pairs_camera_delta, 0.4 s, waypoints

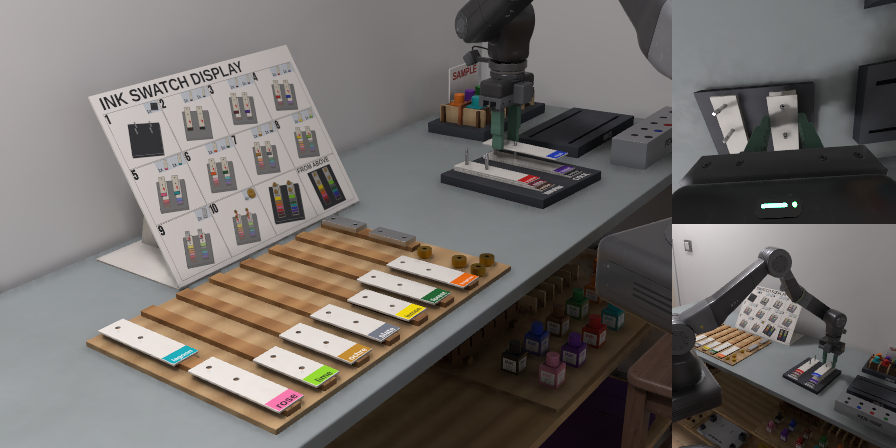R 320 -159 1723, 4 93 38, 69 -30 66, 39. Base. Camera 566, -4 -93 -37

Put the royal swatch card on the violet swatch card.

position x=+2 y=+4 z=+2 rotation rx=-0.1 ry=+0.0 rz=+0.0 grip=-39 | base forward=+0 left=+0 turn_left=+0.0
